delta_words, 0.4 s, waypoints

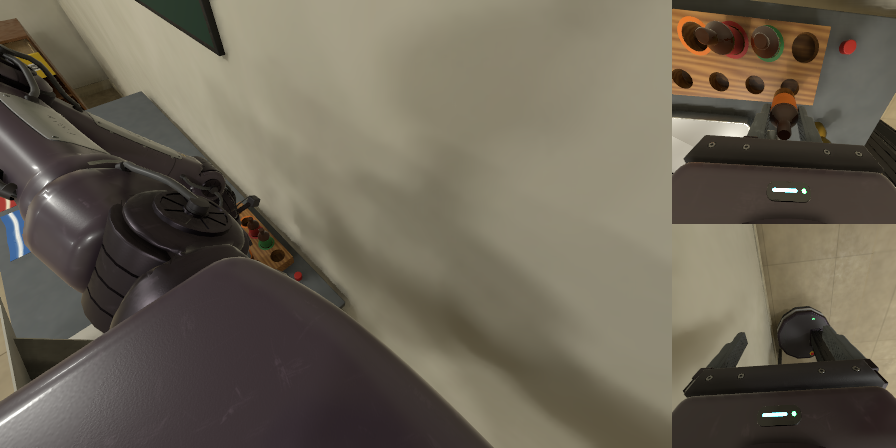R 391 551 -348, 0 100 0, -74 0 -67, 110. L -270 671 394, 1 100 0, 68 -1 -73, 37. Base. Head 48 54. Camera 803, 0 81 59, 100 0 0

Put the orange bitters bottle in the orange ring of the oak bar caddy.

R right 0 tipaway 0 L left 75 up 2 away 116 tipaway 0 close 6
